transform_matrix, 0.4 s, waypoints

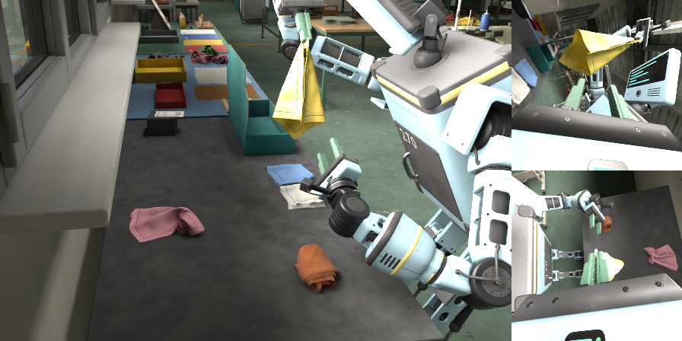R 428 -54 500, -6 59 -81, 100 9 0, 3. L 405 118 258, -5 -94 35, -44 34 83, 43. Base. Camera 792 1245 710, -17 -90 -40, -98 18 2
right matrix: -0.071 0.996 -0.056 0.428 0.802 0.091 0.591 -0.054 0.593 -0.003 -0.805 0.500; gripper: 0.003
left matrix: 0.898 -0.437 -0.050 0.405 0.111 0.335 -0.936 0.118 0.426 0.834 0.350 0.258; gripper: 0.043
base: 0.000 0.000 0.000

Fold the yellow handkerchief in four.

right matrix: -0.070 0.996 -0.057 0.408 0.796 0.090 0.599 -0.049 0.602 -0.003 -0.799 0.522; gripper: 0.004
left matrix: 0.950 -0.313 -0.007 0.389 0.136 0.435 -0.890 0.103 0.281 0.844 0.456 0.268; gripper: 0.039
